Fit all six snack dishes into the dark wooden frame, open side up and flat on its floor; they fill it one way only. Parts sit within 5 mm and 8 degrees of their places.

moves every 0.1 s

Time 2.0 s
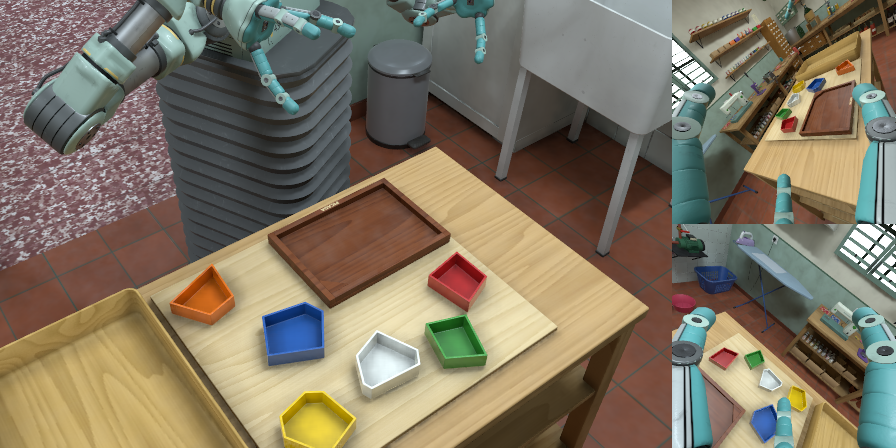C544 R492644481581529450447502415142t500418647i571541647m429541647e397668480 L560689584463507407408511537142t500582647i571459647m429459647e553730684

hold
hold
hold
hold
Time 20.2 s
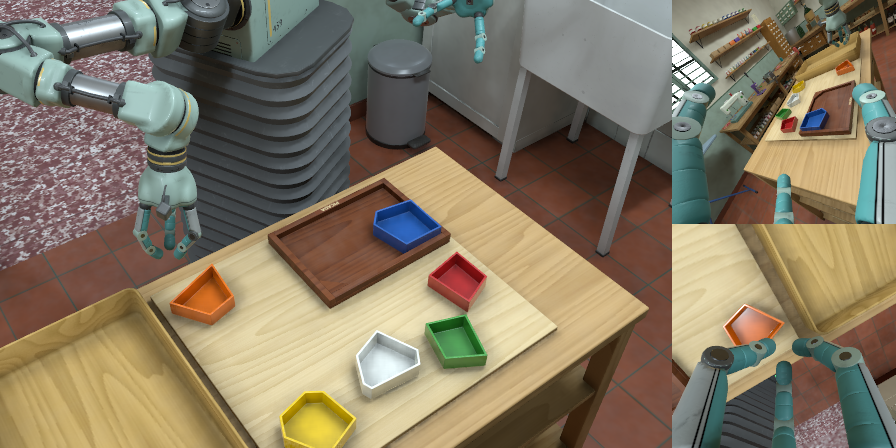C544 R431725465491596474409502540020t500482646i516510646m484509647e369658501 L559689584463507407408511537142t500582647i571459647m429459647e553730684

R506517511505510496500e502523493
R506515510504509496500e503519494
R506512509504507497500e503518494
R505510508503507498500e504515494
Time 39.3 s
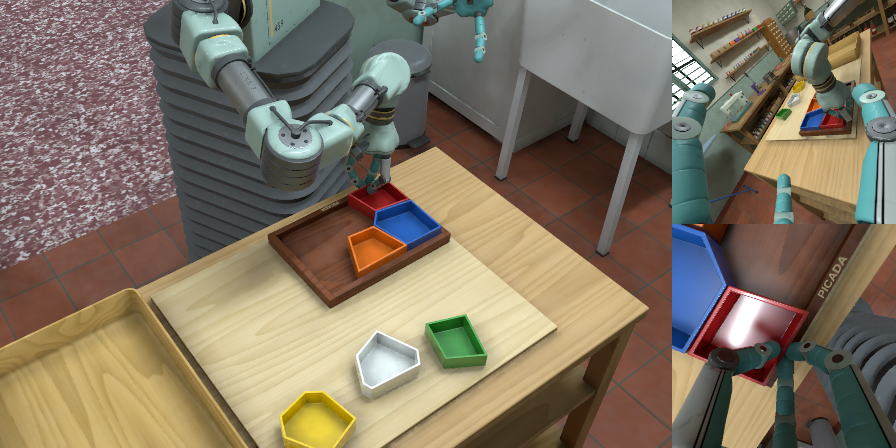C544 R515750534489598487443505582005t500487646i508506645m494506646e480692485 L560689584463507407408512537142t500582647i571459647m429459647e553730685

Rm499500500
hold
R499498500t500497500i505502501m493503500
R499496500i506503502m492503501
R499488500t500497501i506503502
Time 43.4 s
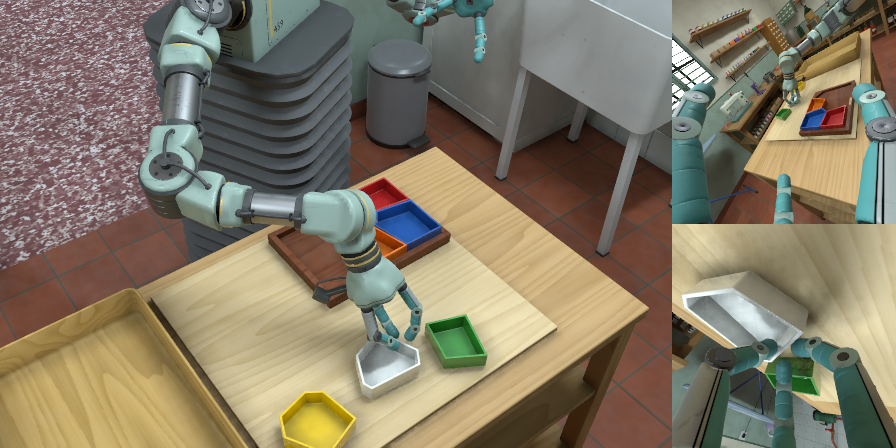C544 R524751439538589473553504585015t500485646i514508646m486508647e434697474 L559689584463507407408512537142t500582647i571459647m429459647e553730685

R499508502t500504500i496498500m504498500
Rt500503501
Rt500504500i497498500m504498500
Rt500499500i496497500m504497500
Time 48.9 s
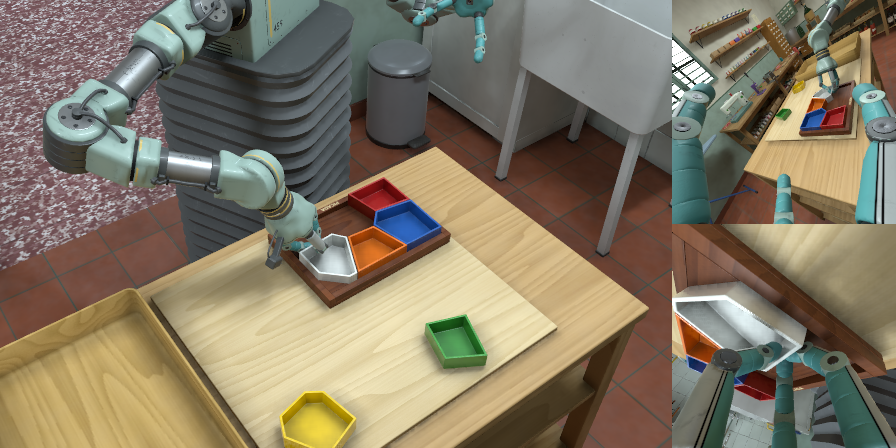C544 R489751493538589526435506576000t500489645i505504645m495504645e399677478 L559689584463507407408512537142t500582647i571459647m429459647e553730685

hold
R499498500
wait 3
Rt500513493i484490489m516490488
Rt500499500i499500500m501500500
Rt500498500i501501500m499501500
Rt500497500i502501500m498501500
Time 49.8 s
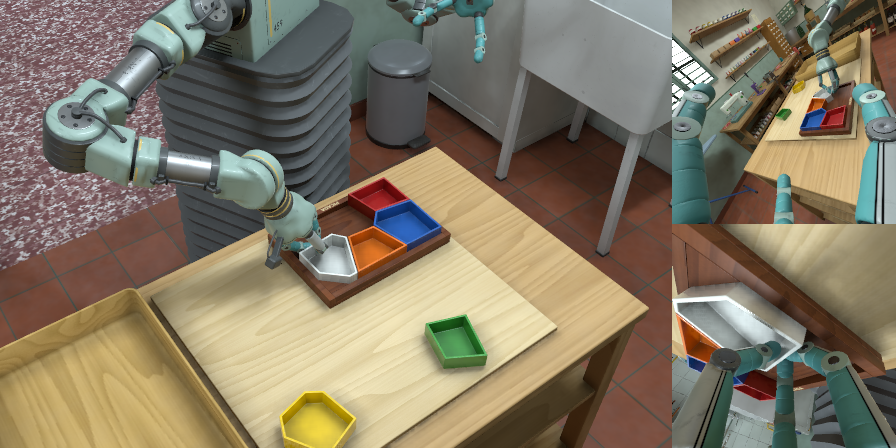C544 R489751492538589525435507576004t500487646i507506646m494505646e399677478 L559689584463507407408512537142t500582647i571459647m429459647e553730685

R500499501i502500499
Rm499500499
Rt500501499
Rt500502500
R499498501t500497500i507502500m492503500
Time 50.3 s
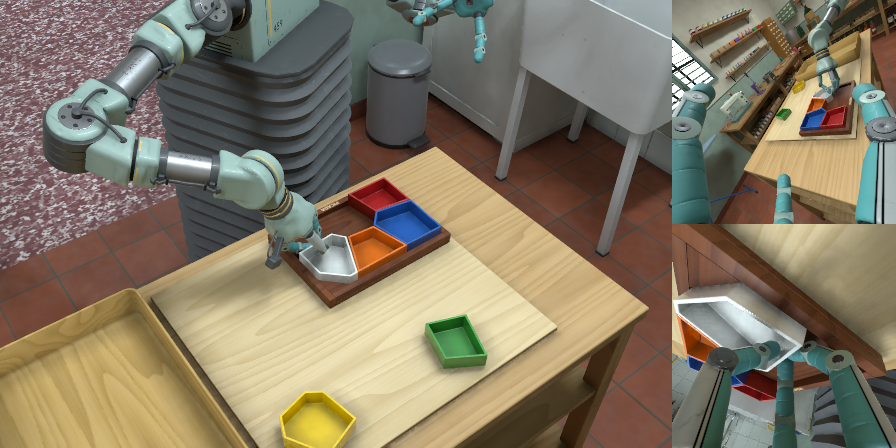C544 R489751492538589525435507576006t500487645i508507645m492506645e399677478 L559689584463507407408512537142t500582647i571459647m429459647e553730685

R499496501t500496501i509503501m490503500
R499488501t500496501i510503502m491503501
R499476501t500498501i504501502m497501501
R500464494497496500500i500500501
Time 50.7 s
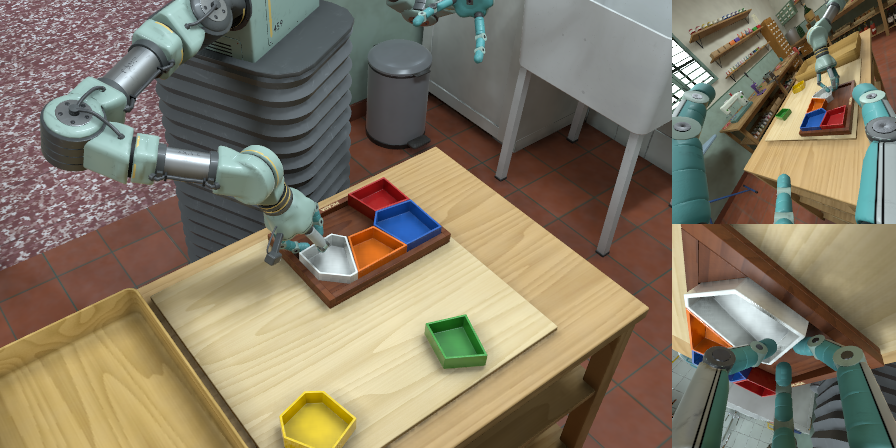C544 R489748492539589525435507576021t500483646i517509646m483509646e399676479 L559689584463507407408512537142t500582647i571459647m429459647e553730685

R502456482491490501500t500499500
R504457465484482502500
R506465447478474503500
R508477434474467504500
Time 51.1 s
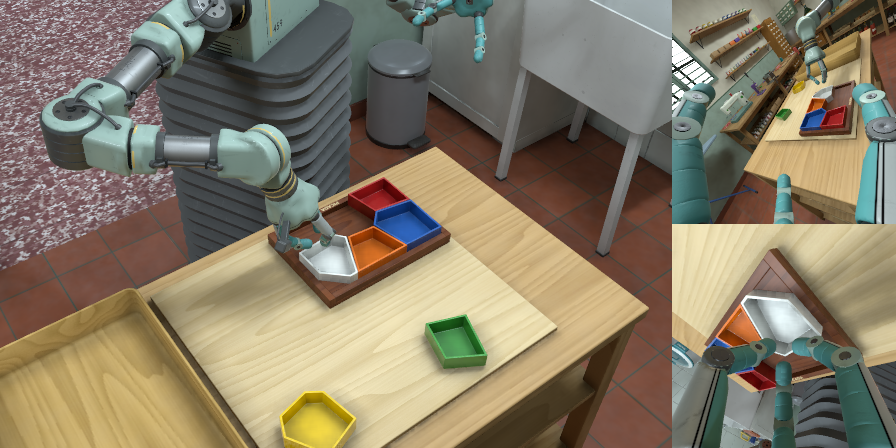C544 R490735480533593517421517559021t500482646i516509647m484509646e400675478 L559689584463507407408512537142t500582647i571459647m429459647e553730685

R509487426472462506500e537518487
R509495423472459508500
R509500421473458511500
R509504421474457513500
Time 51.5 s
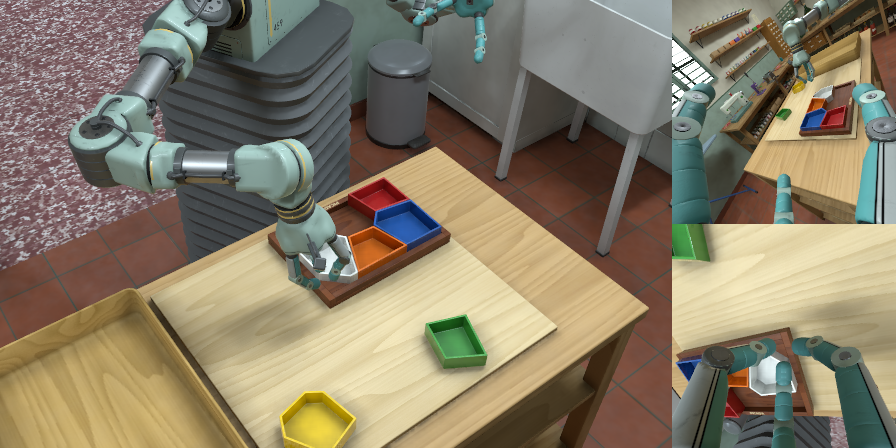C544 R493734459524597503405522521020t500482646i516509647m484509646e411680475 L559689584463507407408512537142t500582647i571459647m429459647e553730685

R509508420476456515500
R509511419478455517500
R509514418480455519500
R509515422482457520500
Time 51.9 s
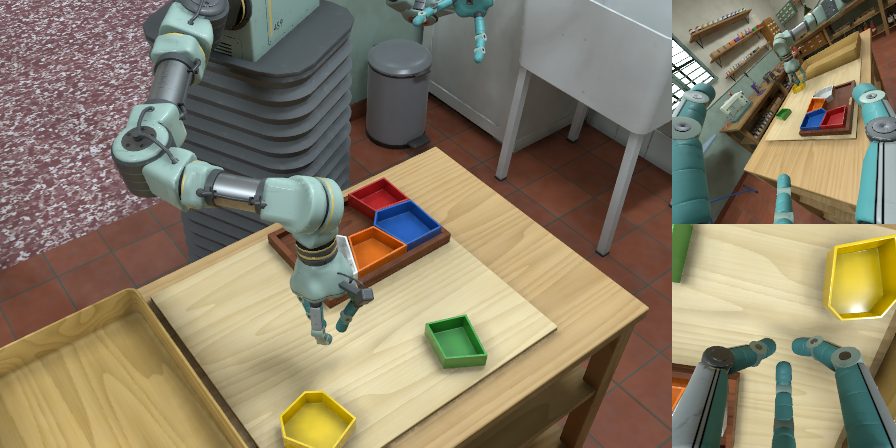C544 R497738430509599486406503466020t500482646i516509647m484509646e427683472 L559689584463507407408512537142t500582647i571459647m429459647e553730685

R508515428484460520500
R506513440487466518500
R504510453490474514500
R502506469493483510500
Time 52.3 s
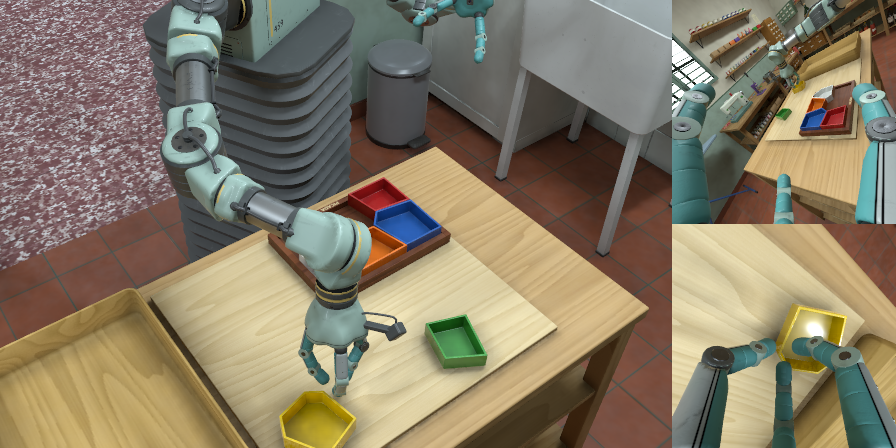C544 R499742411498597475425482437020t500482646i516509647m484509646e445683472 L559689584463507407408511537142t500582647i571459647m429459647e553730685

R500503483496490506500
hold
hold
hold
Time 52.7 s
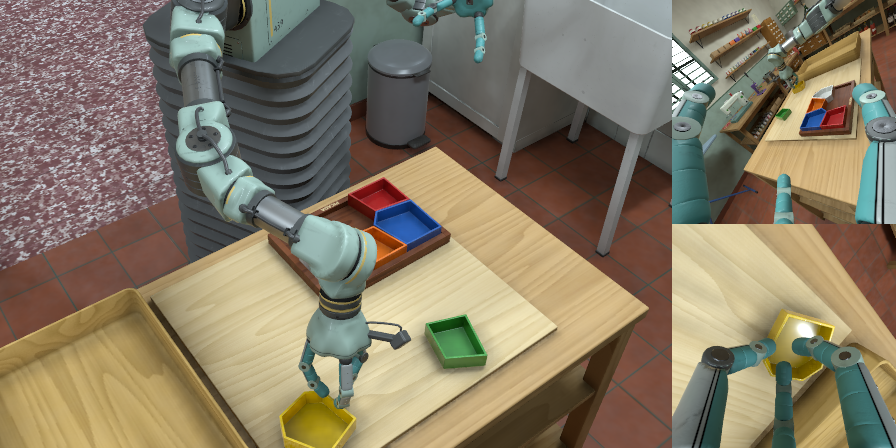C544 R499743407496596472430478432020t500482646i516509647m484509646e450683473 L559689584463507407408512537142t500582647i571459647m429459647e553730685

hold
hold
R500507502
R500516502500500499500
R500521503
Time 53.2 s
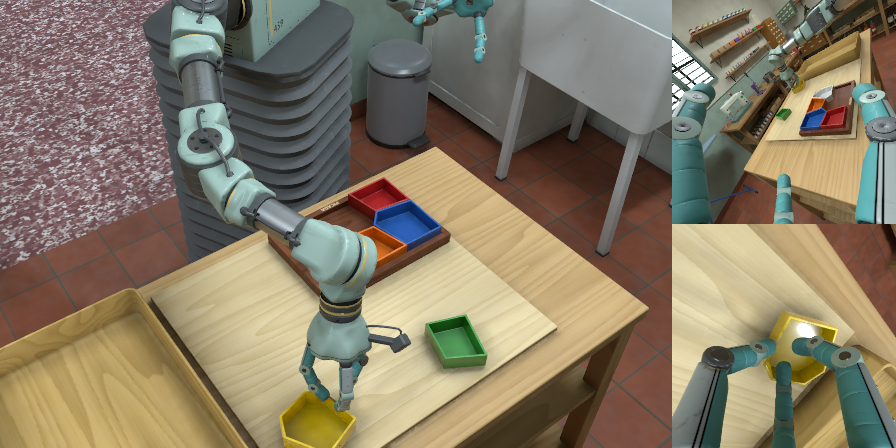C544 R499746407497596472430478433020t500482646i516509647m484509646e450684473 L559689584463507407408512537142t500582647i571459647m429459647e553730685

R499521502t500503500i497499500m503499500
R499517502t500505498i493496497m507497497
R499513502t500503500i497499500m502499500
R500508502t500504501i497498501m503498501
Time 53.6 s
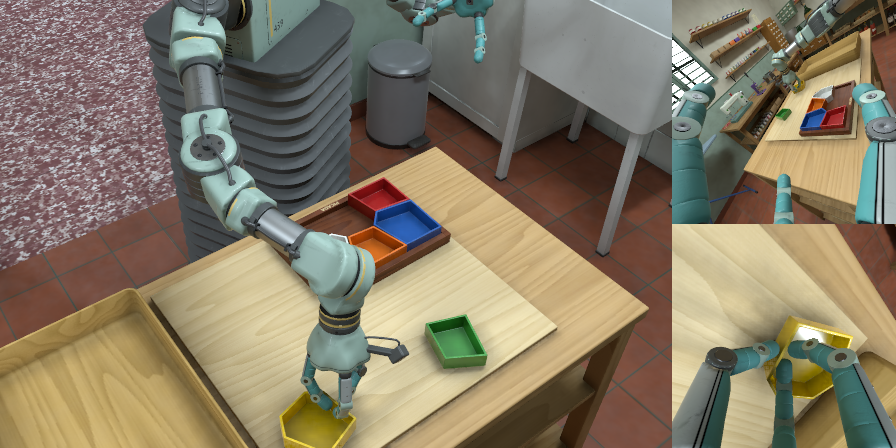C544 R499752407497596472429478432012t500486646i512507646m488507645e451688474 L559689584463507407408512537142t500582647i571459647m429459647e553730685

Ri498499501
Rt500504500i496498500m503498500
Rt500500499i495497500m505497500
hold
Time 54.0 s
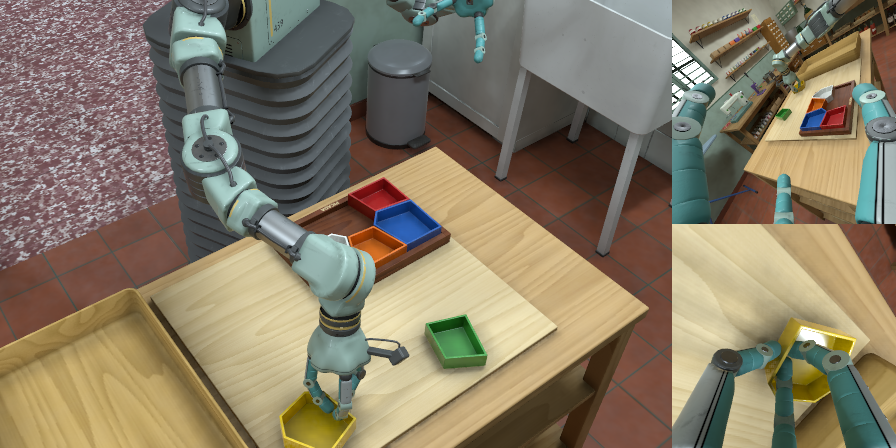C544 R499753407497596472429478433007t500487647i509506647m490506647e451688474 L559689584463507407408512537142t500582647i571459647m429459647e553730685

Ri495496500m505497500
Ri496497499m504497499
Rt500511495i486491490m514492490
Rt500520488i475485478m525485479
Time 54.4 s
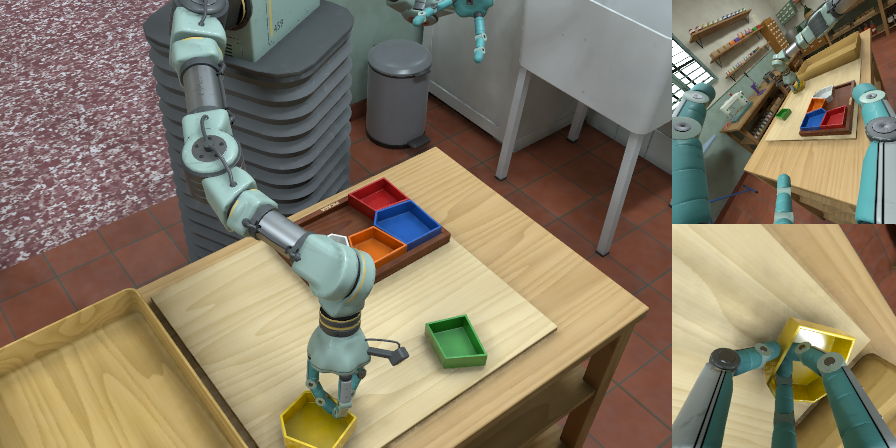C544 R499753408497596472429478432001t500488646i506504647m494504646e451688474 L559689584463507407408512537142t500582647i571459647m429459647e553730685

R499496502t500526483i469482469m531482470
R499486502i470482471m530483472
R499473503500501500500
R499459506500504500500
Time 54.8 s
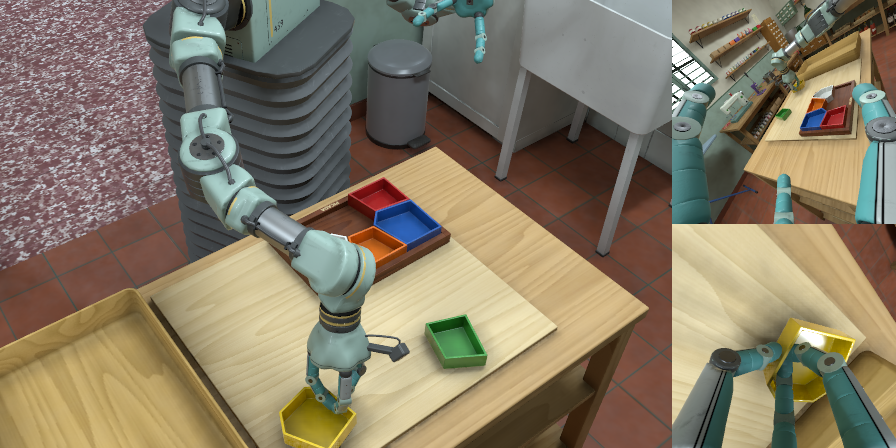C544 R499749408497596473429479433000t500489645i505504646m495504646e451687473 L559689584463507407408512537142t500582647i571459647m429459647e553730685

R499450512500510500500
R499455522500521500500
R499465533500531500500
R499479541500540500500e498486499
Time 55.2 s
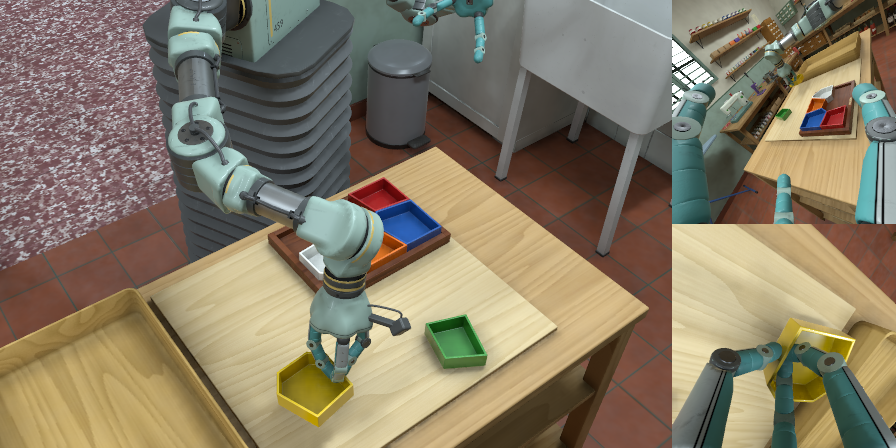C544 R499737414491596474416479450000t500489645i505504646m495504646e448680472 L559689584463507407408512537142t500582647i571459647m429459647e552730685

R498488545500544500500e500487499
R498493547500546500500e504489499
R498495547500547501500e507489500
R498496547500547501500t500524485
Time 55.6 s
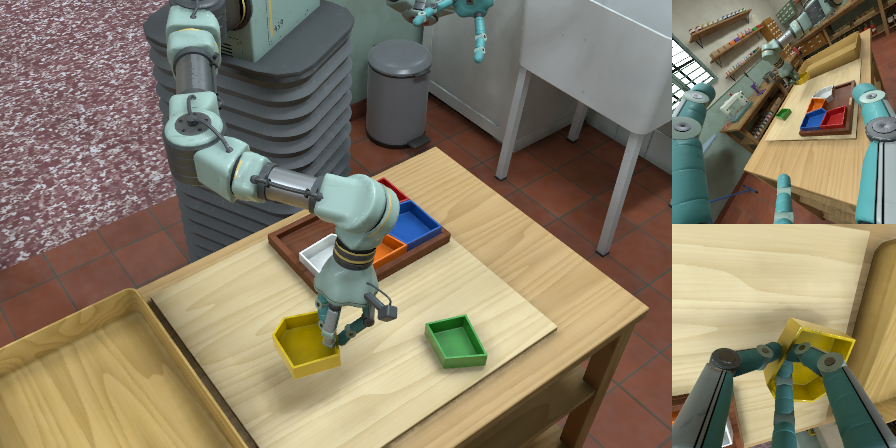C544 R498735428480596481402479495000t500489645i505504646m495504646e446677472 L559689584463507407408512537142t500582647i571459647m429459647e553730685

R498496547500547501500
R498497547500547500500e504495500
R498497547500547500500
R498498546500547500500
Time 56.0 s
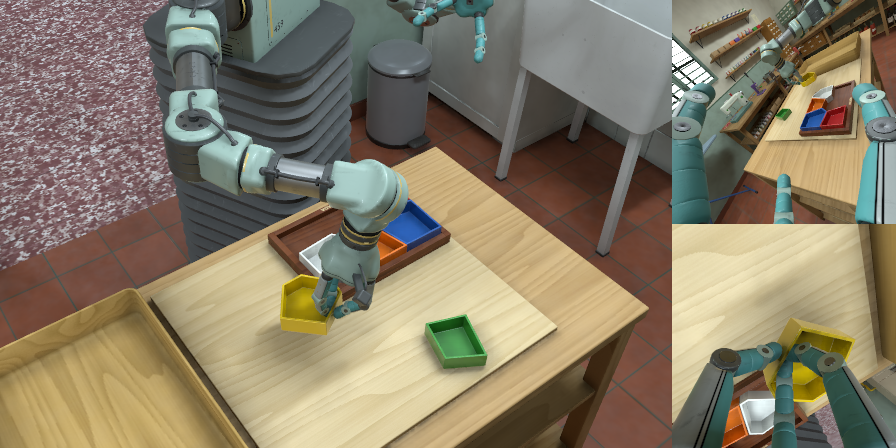C544 R497735443474596493412479543000t500489645i505504646m495504646e446675472 L559689584463507407408512537142t500582647i571459647m429459647e553730685

R498498546501546500500
R497498546501546500500e497505499
R497499545501546500500e492508500
R497499545500546501500e490510500
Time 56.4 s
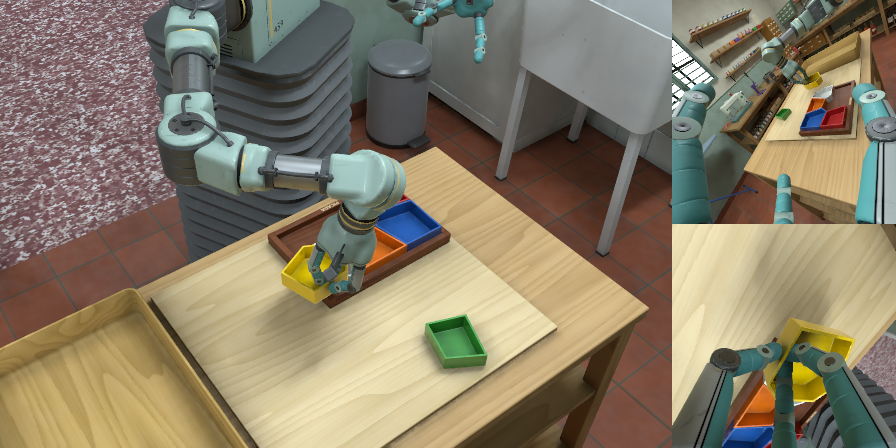C544 R497735457474596506443479579000t500489645i505504646m495504646e444677471 L559689584463507407408511537142t500582647i571459647m429459647e553730685

R497499545501546500500
R497500545501546500500
R496500545501546500500
R496500545501545500500
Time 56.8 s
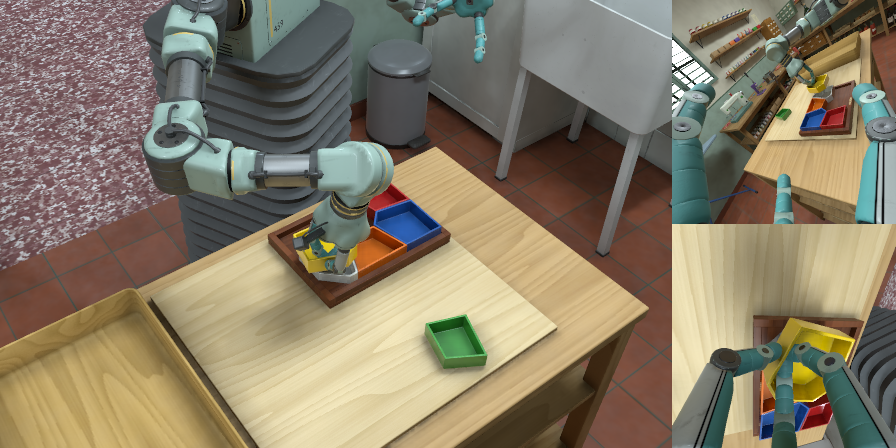C544 R496735471480596518487479597000t500489645i505504646m495504646e439681471 L559689584463507407408512537142t500582647i571459647m429459647e553730685

R496500545501545501500
R496500545501545500500
R496501545501545500500
R496501545500545500500
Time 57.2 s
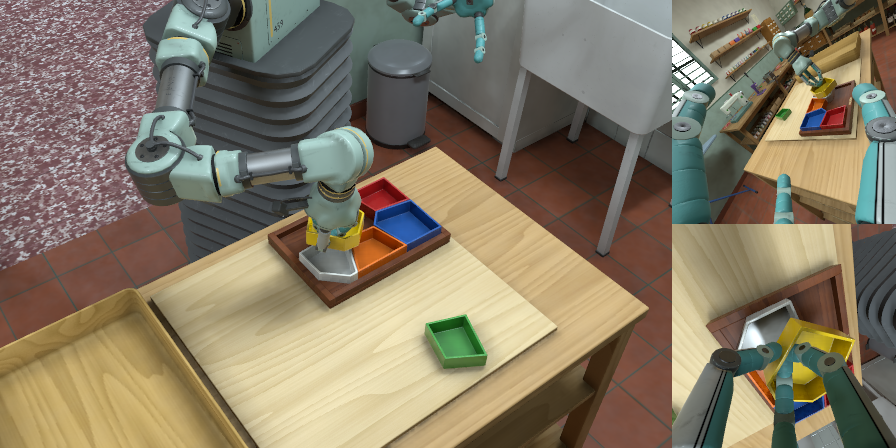C544 R495736485491596525533479592000t500489645i505504646m495504646e431688472 L559689584463507407408512537142t500582647i571459647m429459647e553730685

R496501544501545500500
R496501544501545500500
R497502543501544500500
R497502540501539500500
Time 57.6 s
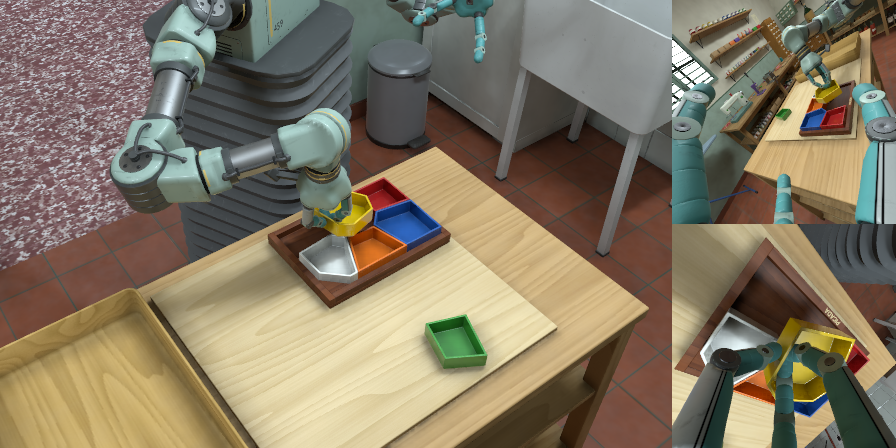C544 R494737498504596527571479567000t500489645i505504646m495504646e424693474 L559689584463507407408512537142t500582647i571459647m429459647e553730685

R497501534501534500500
R497500527501527500500e495517506
R498500521501521500500e497515505
R499500514501513500500
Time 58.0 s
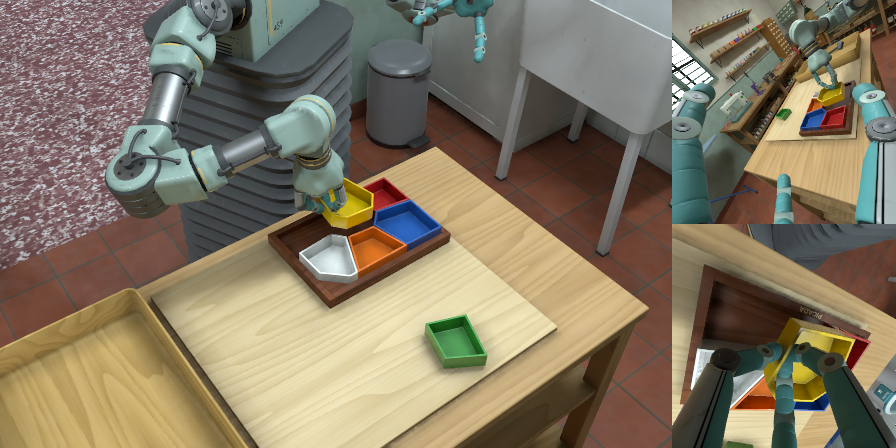C544 R494738506511596525587479544000t500489645i505504646m495504646e421698476 L559689584463507407408512537142t500582647i571459647m429459647e553730685

hold
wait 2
R499498501
hold
R499499501500500499500
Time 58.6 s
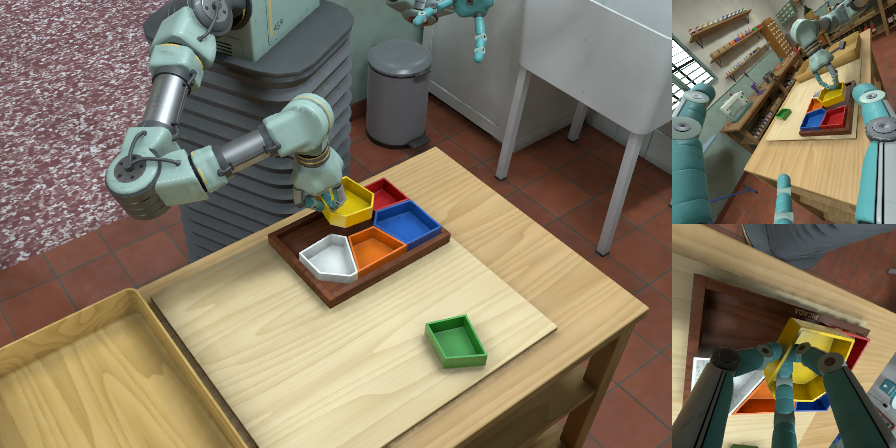C544 R494738507512596525589479541000t500489645i505504646m495504646e421699476 L559689584463507407408512537142t500582647i571459647m429459647e553730685

R498503501500500497500
R496507501501500495500
R496510501501500495500
R497510501
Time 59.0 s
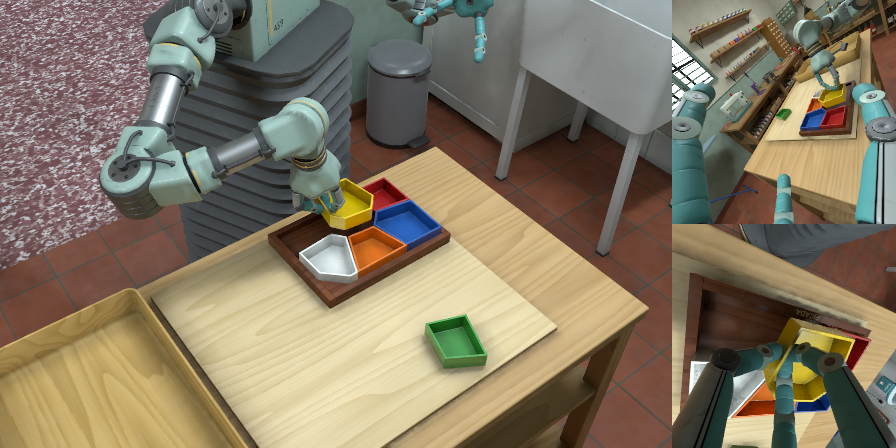C544 R493740507515595526588475540000t500489645i505504646m495504646e418699477 L559689584463507407408512537142t500582647i571459647m429459647e553730685

R498510501
R500510501
R502510500
R503509498
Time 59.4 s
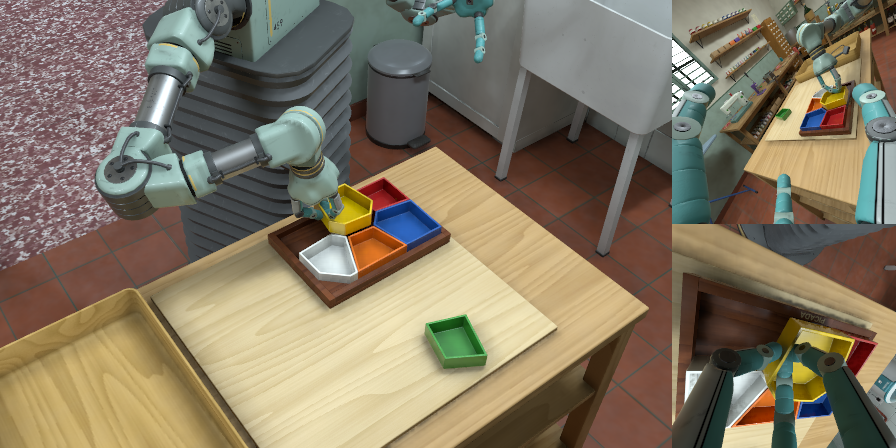C544 R493744507516595526588474540000t500489645i505504646m495504646e416701477 L559689584463507407408512537142t500582647i571459647m429459647e553730685

R503509498
R502508499
R500509500
R499509501
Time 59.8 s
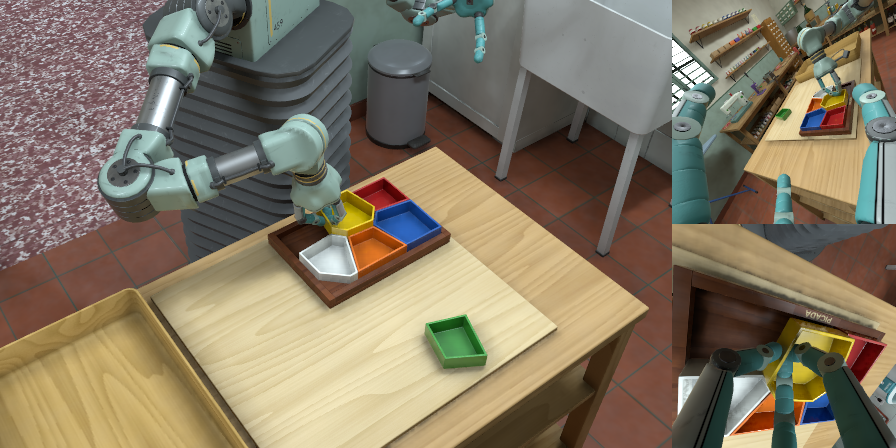C544 R494747507516595526588474540000t500489645i505504646m495504646e417702478 L559689584463507407408512537142t500582647i571459647m429459647e553730685

R499508502
R499507502
R500504503
hold
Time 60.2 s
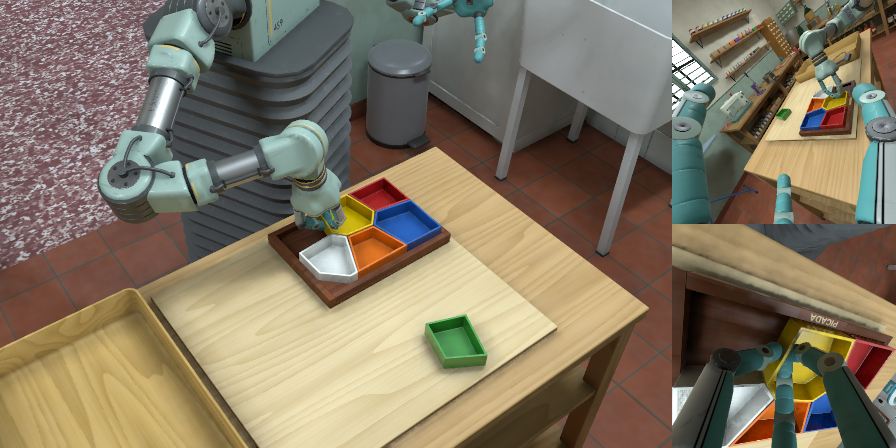C544 R494750507516595526588474540000t500489645i505504646m495504646e416703478 L559689584463507407408512537142t500582647i571459647m429459647e553730685

R499500502
hold
hold
R499498501
hold
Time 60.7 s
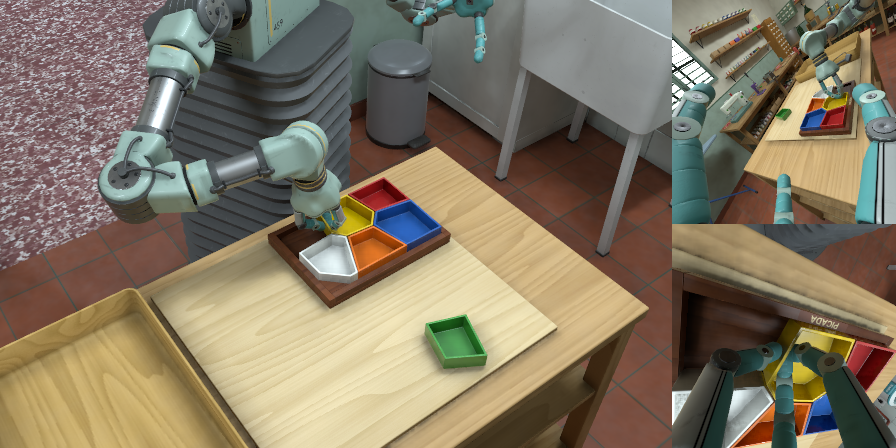C544 R494751507516595526588474540000t500489645i505504646m495504646e416704479 L559689584463507407408512537142t500582647i571459647m429459647e553730685

hold
R500498501
R501498502t500518489i477486480m523486481
Rt500507497i491495495m509495495
Rt500499500i501500500m499500500
Rt500498500i501501500m498501500
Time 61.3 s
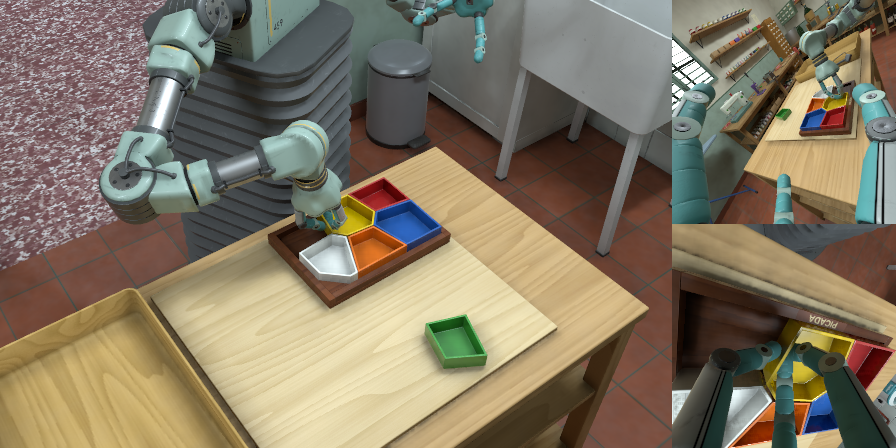C544 R495750507516595526588474540003t500487646i506505647m493505647e416704479 L559689584463507407408512537142t500582647i571459647m429459647e553730685

Rt500498499i502501499m498501499
hold
Rt500499500
hold
Rt500496500i506503500m494503500
R499497501t500494501i508503501m493503501
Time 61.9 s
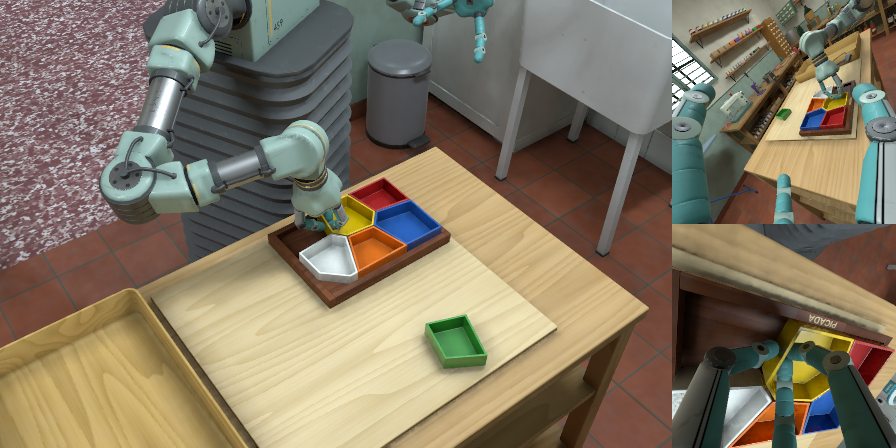C544 R495750507517595526588474540009t500485645i509506646m491506645e416704479 L559689584463507407408512537142t500582647i571459647m429459647e553730685

R499493501t500496501
R499482501t500500501
R501470499499498500500i502501500m498501500
R509460490497492499500
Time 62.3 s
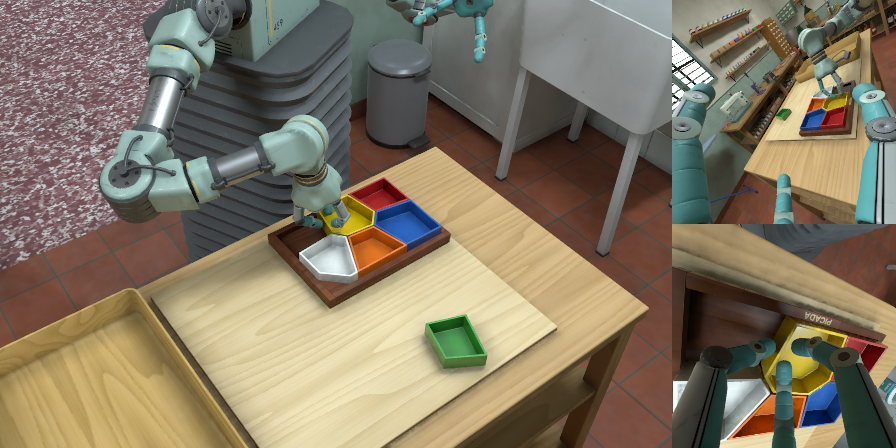C544 R495747507517595526588474541020t500482646i515509647m485509646e417702478 L559689584463507407408512537142t500582647i571459647m429459647e553730685

R520455478493484498500
R534462462490474497500
R545471450486466496500
R553484442485460497500
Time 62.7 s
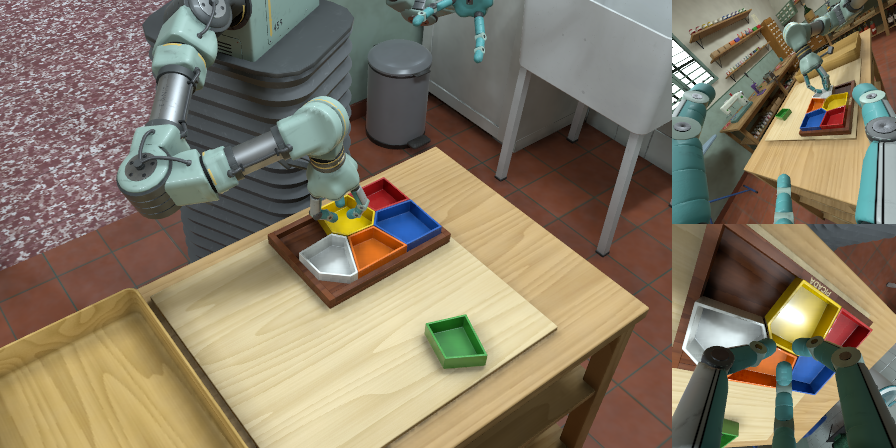C544 R503735498514597521575476561020t500482646i516509646m484509646e428697474 L559689584463507407408512537142t500582647i571459647m429459647e553730685

R557493437484456497500t500499500
R558501435484454499500
R558506435484454500500
R558511435485454501500
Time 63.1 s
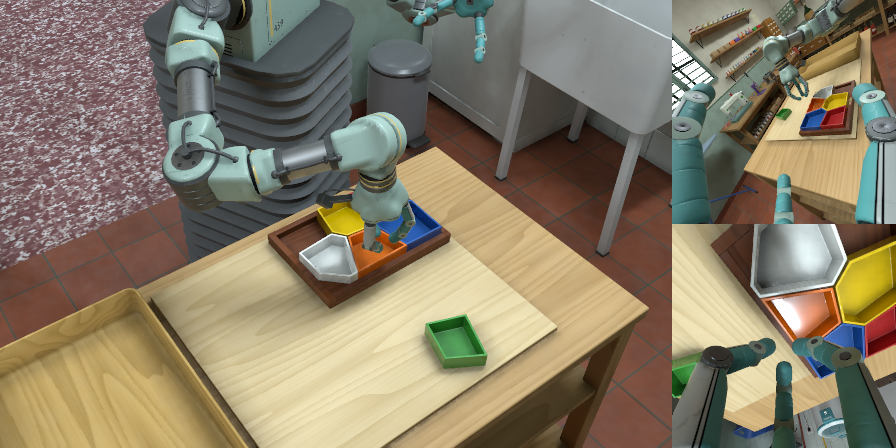C544 R522735478508599511538486592021t500481646i516509646m484509646e447690474 L559689584463507407408512537142t500582647i571459647m429459647e553730685

R557514436486454502500
R553516440488457503500
R547516446489462503500
R537513458491470503500
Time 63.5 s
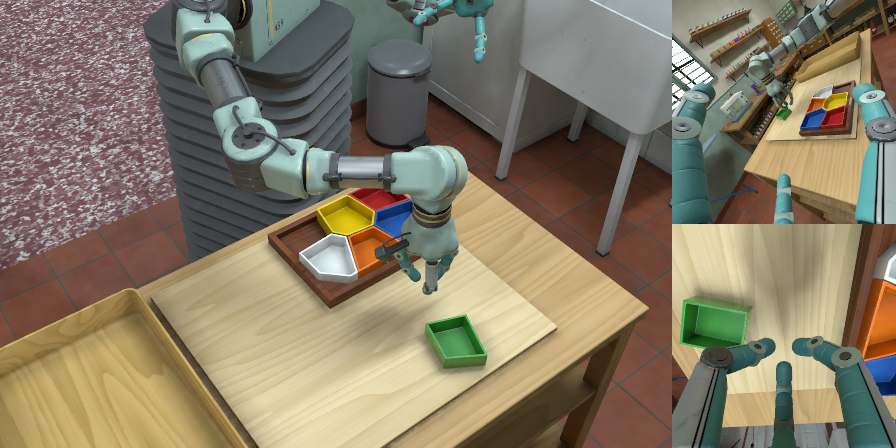C544 R537739460503600503498497600021t500481646i516509646m484509646e470685479 L559689584463507407408511537142t500582647i571459647m429459647e553730685

R526510470493478502500
R515506483496486501500
hold
hold
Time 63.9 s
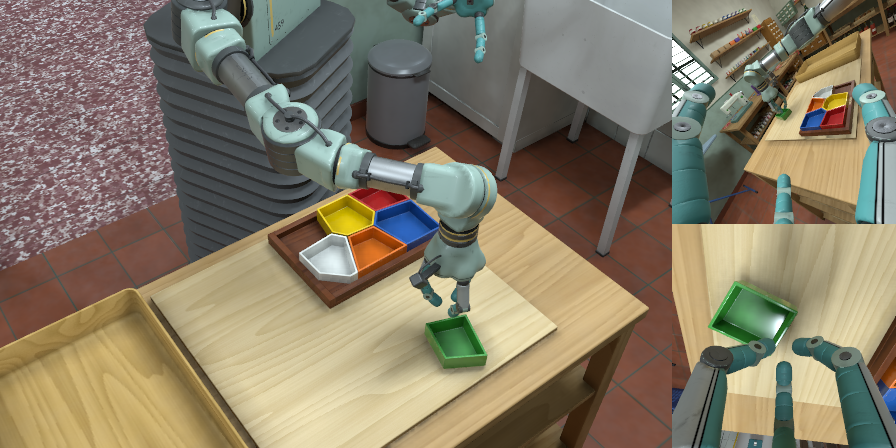C544 R546742450501600497474503596021t500481646i516509646m484509646e482683484 L560689584463507407408511537142t500582647i571459647m429459647e552730685

R499500500499499500500
hold
hold
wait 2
R498499502
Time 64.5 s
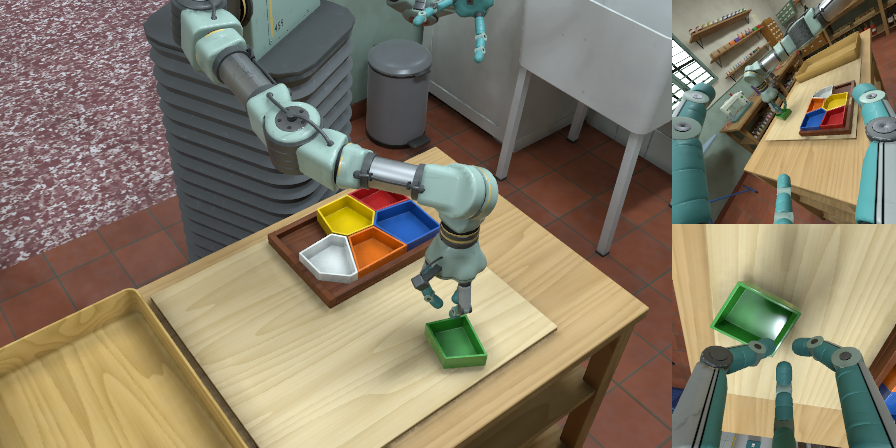C544 R546743450501600496473504596021t500481646i516509646m484509646e482683485 L559689584463507407408512537142t500582647i571459647m429459647e552730685

hold
hold
R498499502
hold
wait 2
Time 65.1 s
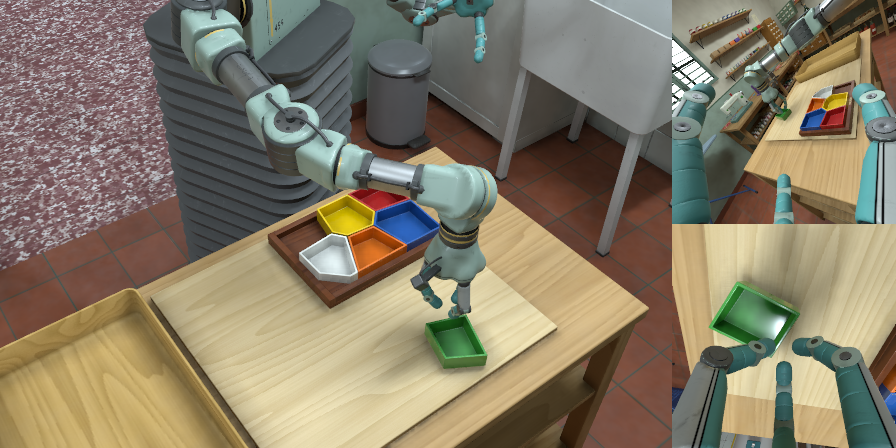C544 R546743450501600496473504596021t500481646i516509646m484509646e482683484 L559689584463507407408512537142t500582647i571459647m429459647e552730685

R498507501
R498515501
R498521501
R498520501t500503500i498498500m503498500
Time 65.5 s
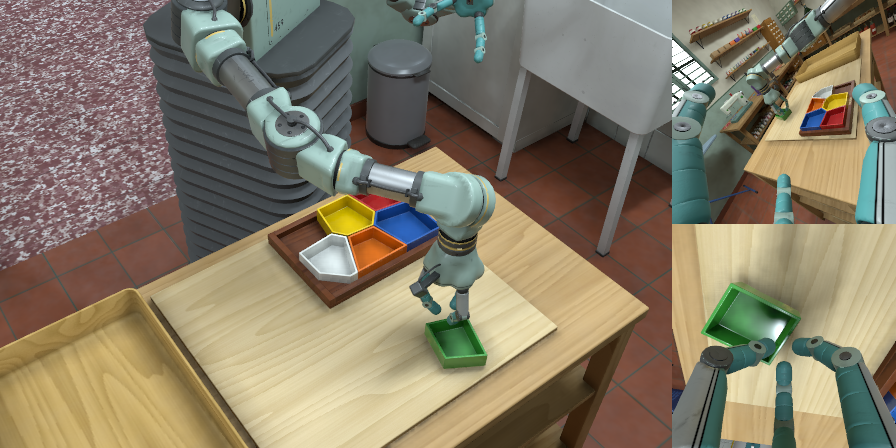C544 R546747450501600496473504596021t500481646i516509646m484509646e482685485 L559689584463507407408512537142t500582647i571459647m429459647e552730685

R498517501t500506498i492495497m507496497
R498513501t500502500i498499500m502499500
R498508502t500503501i497498501m503498501
Ri498499501
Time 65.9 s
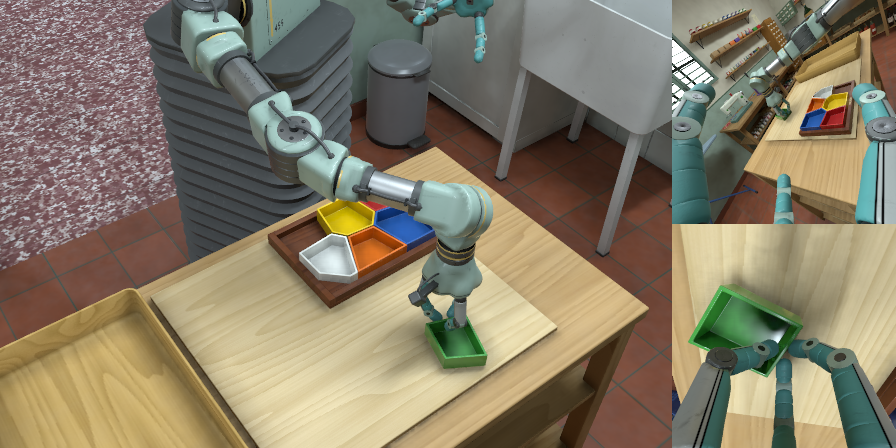C544 R546752450501600496473504596012t500486646i512507647m488507646e483688486 L559689584463507407408512537142t500582647i571459647m429459647e552730685

Rt500504501i496498501m503498501
Rt500505500i495497500m504497500
Rt500501500i495497500m505497500
Ri494496499m501500499
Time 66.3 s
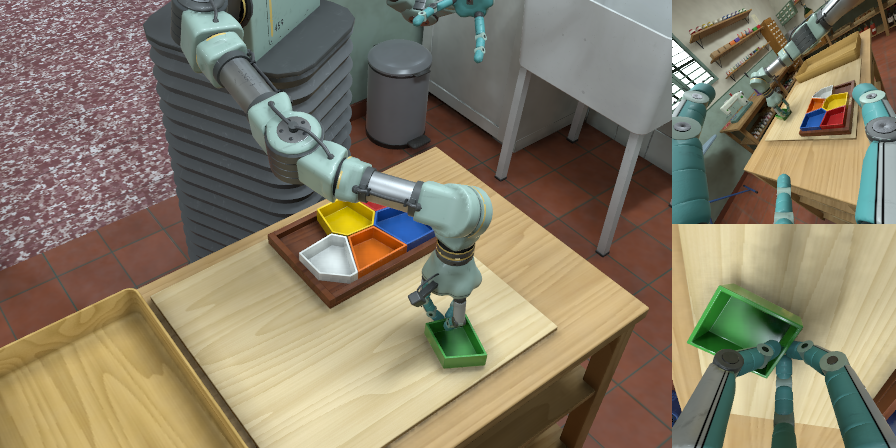C544 R546752450501600496473504596005t500487648i508505648m492505648e482688486 L559689584463507407408512537142t500582647i571459647m429459647e552730685

Rt500512494i488492492m512493492
Rt500523487i478486481m523486482
Rt500529481i470482470m531482472
R499496501t500527482m529482473
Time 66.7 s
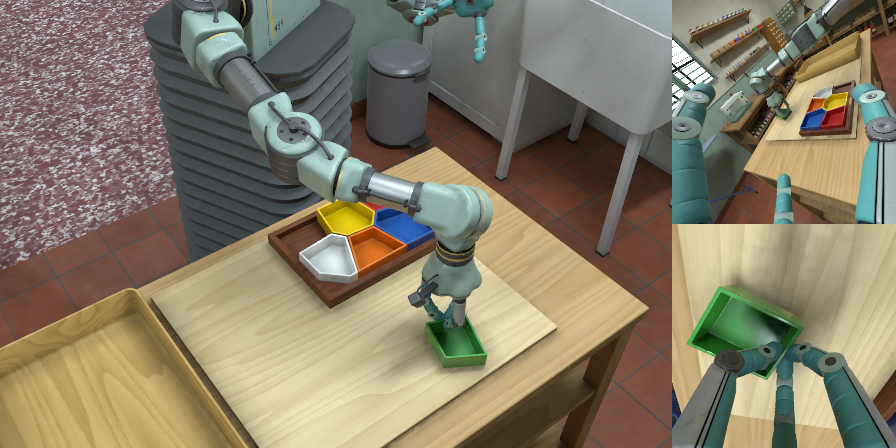C544 R546752450501600496473504596000t500490646i505504646m494504645e482688486 L560689584463507407408511537142t500582647i571459647m429459647e552730685

R499487501i471482472
R498475502
R495461504500497499500
R489452508500493499500
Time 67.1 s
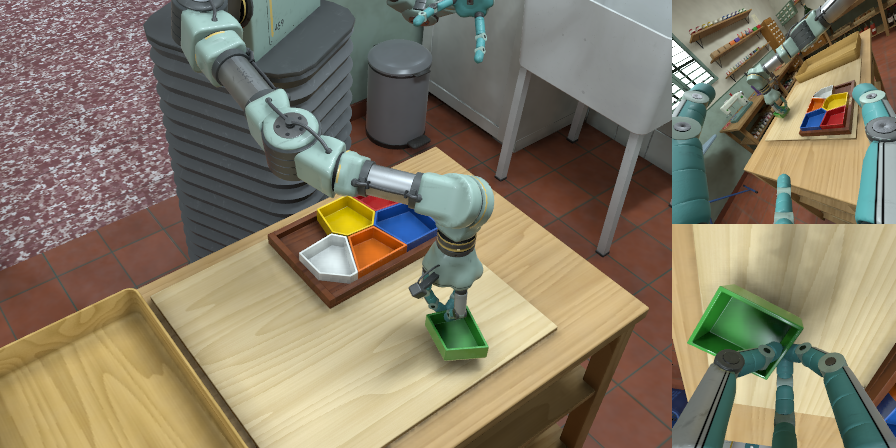C544 R545745450501600496471504596000t500490646i505504646m495504645e481685484 L560689584463507407408511537142t500582647i571459647m429459647e552730685

R477456515500483499500
R465466523500474500500
R453479530500465500500e440497477
R446487535500459500500
